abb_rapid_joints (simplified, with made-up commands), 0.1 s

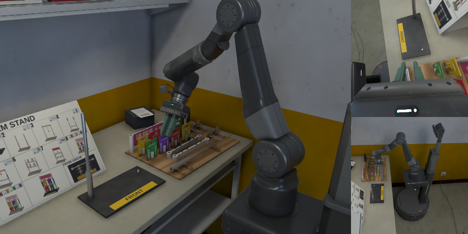R joints 10 32 89 37 69 75, 496 2 169, 0 57 -82, 98 -16 -11, 20. Torso joints 467. Base. Camera -225 885 708, 56 -73 -38, -79 -61 1
MoveAbsJ [9.6,32.5,89.0,37.2,69.5,74.7], v10, fine, tool0;
g_MoveTo 20.5;
Set_torso [467.3];
Set_base [0.0,0.0,0.0];

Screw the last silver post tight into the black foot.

MoveAbsJ [16.1,36.8,89.7,39.3,70.6,63.3], v300, fine, tool0;
Set_base [0.0,0.1,0.0];
